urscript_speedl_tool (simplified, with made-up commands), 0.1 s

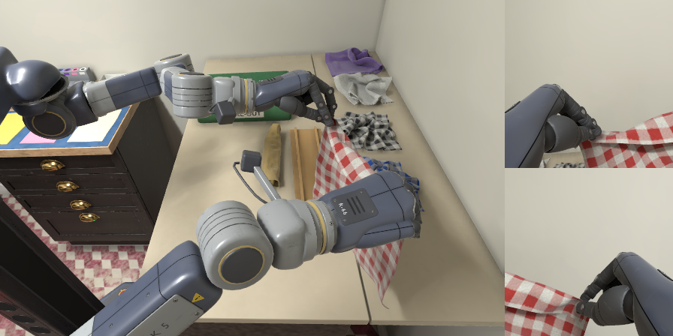R 170 341 259, 62 72 31, 74 -66 7, 0, tips 16 38 126, 16 52 126, 6 45 63, -10 43 55, -22 42 51. L 109 334 459, 71 70 -10, -69 65 -32, 0, tips 12 -48 124, 22 -47 124, 2 -57 125, -10 -43 56, -22 -42 51. Base. Camera 641, -5 70 72, 100 7 0

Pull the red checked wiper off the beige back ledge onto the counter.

right: speedl(in_tool([0.065, 0.013, -0.059, -0.02, 0.18, -0.20]), a=5)
right: rq_move(255)
right: set_thumb([0.000, 0.000, 0.000])
right: set_index([0.000, 0.000, 0.000])
right: set_middle([0.000, 0.000, 0.000])
right: set_ring([0.000, 0.000, 0.000])
right: set_little([0.000, 0.000, 0.000])
left: speedl(in_tool([-0.021, 0.025, -0.103, 0.05, -0.03, -0.10]), a=5)
left: rq_move(254)
left: set_thumb([0.000, 0.000, 0.000])
left: set_index([-0.009, 0.002, -0.003])
left: set_middle([0.000, 0.000, 0.000])
left: set_ring([0.000, 0.000, 0.000])
left: set_little([0.000, 0.000, 0.000])
set_base([0.000, 0.000, 0.00])
